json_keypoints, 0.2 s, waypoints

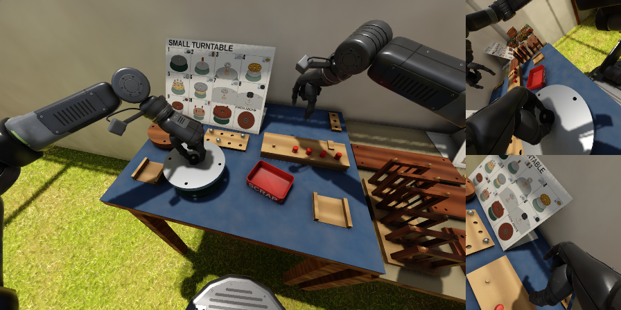R 641 -153 151, 0 0 -100, 96 29 0, 48, tips 15 4 125, 15 89 125, 7 44 74, -10 40 66, -22 39 59. L 459 160 90, 0 1 -100, 10 99 1, 11, tips 13 -30 123, 15 -68 125, 7 -44 64, -10 -41 58, -21 -40 52. Base. Head 6 40. Camera 157 9 466, 65 7 -76, 10 -100 -1
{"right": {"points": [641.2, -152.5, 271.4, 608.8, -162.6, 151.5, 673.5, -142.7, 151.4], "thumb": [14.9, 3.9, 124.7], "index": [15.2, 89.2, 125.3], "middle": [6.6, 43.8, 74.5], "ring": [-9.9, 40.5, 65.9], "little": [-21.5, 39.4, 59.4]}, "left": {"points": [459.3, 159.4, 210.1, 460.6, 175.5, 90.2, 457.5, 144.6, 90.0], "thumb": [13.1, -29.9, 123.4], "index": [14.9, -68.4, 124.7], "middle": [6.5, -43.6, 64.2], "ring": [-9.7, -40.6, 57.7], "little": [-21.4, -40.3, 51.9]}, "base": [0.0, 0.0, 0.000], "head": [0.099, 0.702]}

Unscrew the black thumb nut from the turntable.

{"right": {"points": [641.1, -152.8, 271.4, 608.8, -162.8, 151.4, 673.4, -143.0, 151.4], "thumb": [15.2, 4.5, 124.6], "index": [15.3, 89.1, 125.2], "middle": [6.6, 43.8, 74.6], "ring": [-9.9, 40.5, 66.0], "little": [-21.3, 39.4, 59.1]}, "left": {"points": [458.0, 158.3, 211.0, 455.3, 168.6, 91.1, 461.1, 149.5, 90.9], "thumb": [22.1, -74.9, 97.4], "index": [25.8, -17.9, 94.5], "middle": [6.5, -44.6, 62.6], "ring": [-9.7, -41.1, 57.3], "little": [-21.1, -40.3, 51.8]}}
